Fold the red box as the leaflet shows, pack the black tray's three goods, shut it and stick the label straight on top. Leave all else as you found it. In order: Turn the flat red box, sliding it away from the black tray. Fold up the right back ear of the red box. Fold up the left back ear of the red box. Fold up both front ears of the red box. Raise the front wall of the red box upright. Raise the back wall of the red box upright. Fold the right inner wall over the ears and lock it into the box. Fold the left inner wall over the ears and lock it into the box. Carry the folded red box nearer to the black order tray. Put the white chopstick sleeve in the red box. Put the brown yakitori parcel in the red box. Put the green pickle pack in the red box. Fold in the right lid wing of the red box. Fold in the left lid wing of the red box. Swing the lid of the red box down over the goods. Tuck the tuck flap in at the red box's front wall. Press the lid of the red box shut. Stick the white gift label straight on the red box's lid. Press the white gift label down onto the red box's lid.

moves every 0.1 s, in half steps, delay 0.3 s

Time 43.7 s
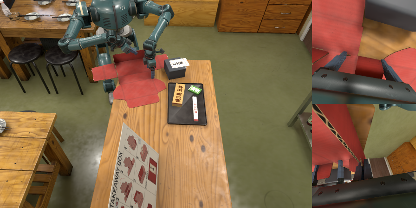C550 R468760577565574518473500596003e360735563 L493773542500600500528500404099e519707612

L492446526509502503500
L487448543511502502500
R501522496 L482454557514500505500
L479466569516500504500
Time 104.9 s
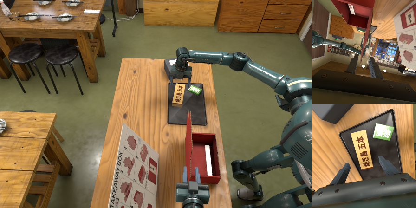C550 R536749490501600500598499481085e610707491 L536716346507524597400500507032e606705280

R499574501
R499586501
R499572501500500500497
R500558500 L501500499
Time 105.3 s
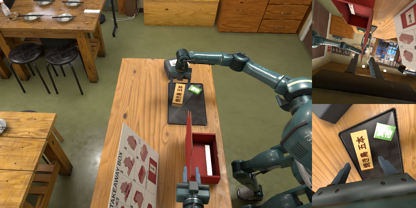C550 R536754489500600500598500481082e610708492 L536716346507524597400500507032e606705280

R500546500501500501497
R500528500
R500510500499502501497
hold
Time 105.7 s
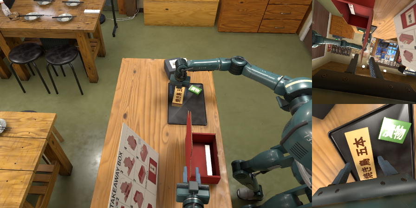C550 R536768490501600500598499481076e610715492 L536716346507524597400500507032e606705280

R500498500500500500497
hold
R500500500500500500497
hold
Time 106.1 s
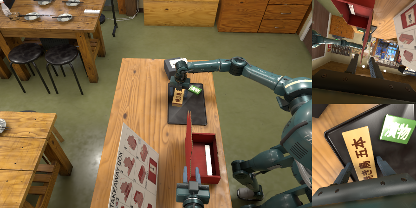C550 R536770490500600500598500480070e611717493 L536716346507524597400500507032e606705280

R500500500500500500497
hold
R499500499500500500497
hold
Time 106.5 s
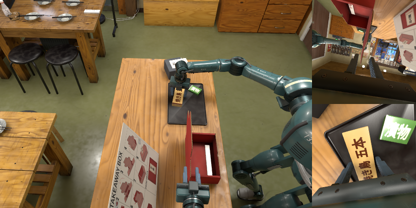C550 R536770490500600500598500480064e611717493 L536716346507524597400500507032e606705280

R500500500500500500497
hold
R500500500500500500497
hold
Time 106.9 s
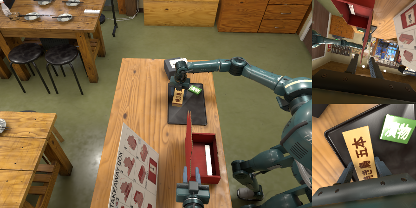C550 R536770490500600500598500480059e611717493 L536716346507524597400500507032e606705280

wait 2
R500464500
R501426496
R515404475499498501500
R534410449500496503500
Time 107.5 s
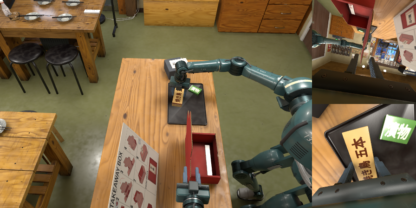C550 R536770490500600500598500480058e611717493 L536716346507524597400500507032e606705280

R550438423500494503500
R562468402500492503500
R569486392500490503500
R572490389500490503500
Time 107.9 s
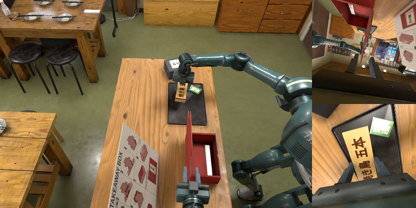C550 R540752483498600500598502482058e613710495 L536716346507524597400500507032e606705280

R570490387500492503500e503496503
R566490386500492503500e494490495
R550492380500494503500
R533496374499494501500
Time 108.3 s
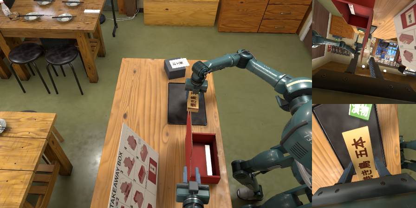C550 R554749461496600501599504489058e618710500 L536716346507524597400500507032e606705280

R513496369
R499498370
R492500369
R488500370500498500500
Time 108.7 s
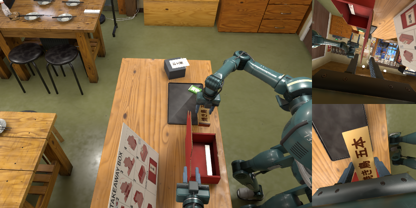C550 R563747436493600501600507493058e613709495 L536717346507524597400500507032e606704280

R488498370
R488498370
R489498369
R489498380500500503500
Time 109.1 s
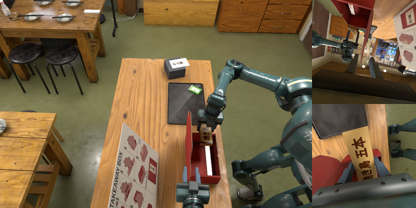C550 R561747409494600501600506494058e599708476 L536716346507524597400500507032e606704280

R492498424
R496500472
hold
hold
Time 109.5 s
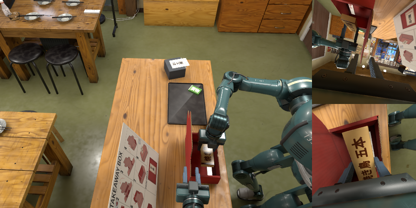C550 R559747383494600501600506494058e592706452 L536716346507524597400500507032e606704280

hold
hold
hold
hold
hold
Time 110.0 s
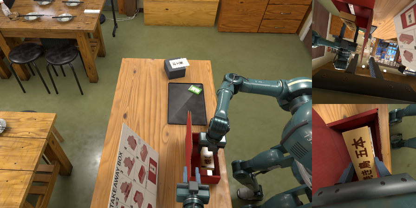C550 R559747381493600501600507494058e592706449 L536716346507524597400500507032e606704280

R500498503
hold
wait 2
R493538502
R486576506
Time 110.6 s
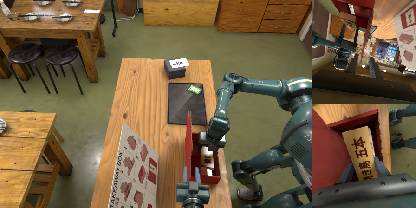C550 R559747382493600501600507494058e592706449 L536716346507524597400500507032e606704280

R483592506
R486582503
R492564500499500501500
R497546500499500501507
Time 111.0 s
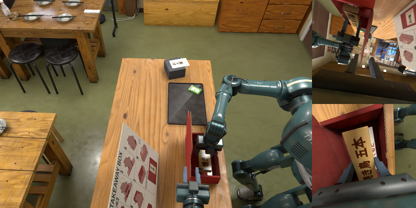C550 R557757383493600501600507494058e592710450 L536717346507524597400500507032e606704280

R499522501
R500508500
hold
hold
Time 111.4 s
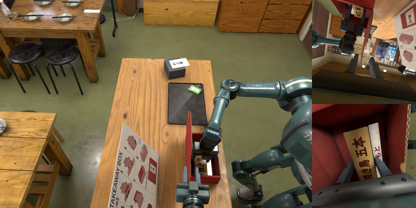C550 R556770383493600500600507494065e592717450 L536716346507524597400500507032e606704280

hold
R506448500
R510396504
R519380526500496500500
R524404556500492497505
R520448590500486497500
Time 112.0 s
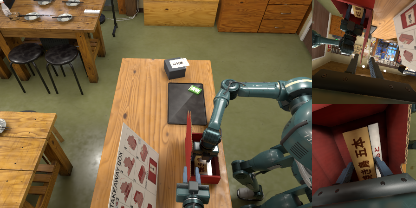C550 R556767383493600500600507494065e592716450 L536717346507524597400500507032e606704280

R514486617501482496505
R513508633501480496500
R513510633501478496504
R511508631500478497500
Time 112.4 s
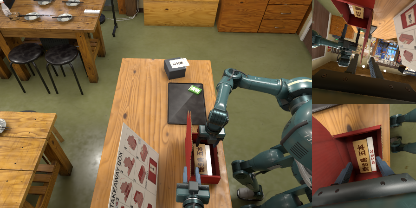C550 R560747393493600500600507500070e594706461 L536716346507524597400500507032e606704280

R510508630500478497500
R508508631503476497500
R505508631503472497500
R501506633503464497500
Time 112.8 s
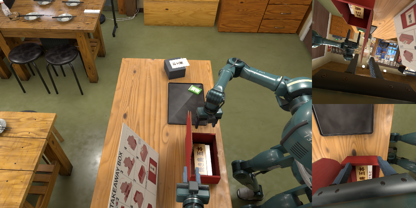C550 R562748421495600499599505515076e604709484 L536716346507524597400500507032e606704280

R498504633500458497500
R494502632501456499500e559498545
R494502632503454497500e552494535
R493502633503454497500
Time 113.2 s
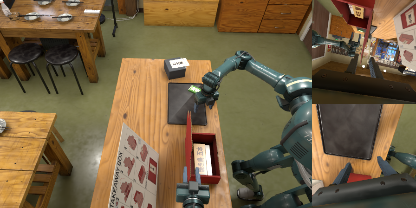C550 R564750449497600499593503535076e618711500 L536716346507524597400500507032e606704280

R494502632501454499500
R496502633501454499500
R495502625503456497500
R497502579501472499500
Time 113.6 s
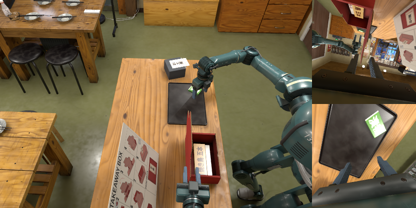C550 R563750476499600499577502563076e629711508 L536717346507524597400500507032e606704280

hold
hold
hold
R499500499
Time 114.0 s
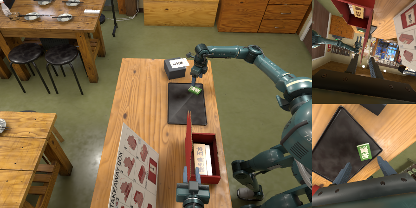C550 R562751500500600499557500582076e634711511 L536716346507524597400500507032e606704280

hold
hold
hold
R499500499
hold
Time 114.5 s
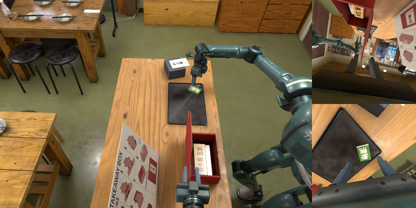C550 R562751500500600500556500583076e634711511 L536716346507524597400500507032e606704280

R499500499
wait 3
R500538500500500500497
R500574500
R500586500
R500572500500500500497
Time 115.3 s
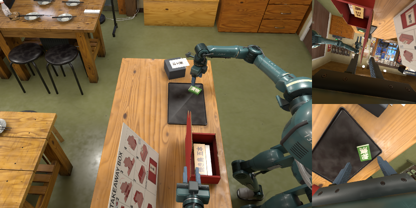C550 R561751500500600500556500583076e634711511 L536716346507524597400500507032e606704280

R500558500
R500546500500500500497
R500526500
R500510500500500500497
